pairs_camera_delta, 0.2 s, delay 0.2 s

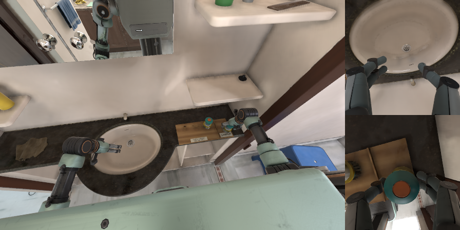R 399 83 854, 1 37 93, 100 4 -2, 65, tips 0 -42 146, 12 38 147, -12 41 147. L -348 184 692, 7 27 96, -98 -17 12, 67, tips 0 43 145, 12 -42 147, -12 -41 147. Base. Camera 1604, 0 -58 -82

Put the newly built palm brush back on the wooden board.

R: position x=+0 y=-2 z=-4 grip=+3 thumb thumb_x=+0 thumb_y=-1 thumb_z=+0 index index_x=+0 index_y=+3 index_z=+0 middle middle_x=+0 middle_y=+1 middle_z=+0 | L: position x=+0 y=+0 z=+0 grip=+1 thumb thumb_x=+0 thumb_y=+0 thumb_z=+0 index index_x=+0 index_y=+0 index_z=+0 middle middle_x=+0 middle_y=+0 middle_z=+0 | base forward=+0 left=+0 turn_left=+0.0
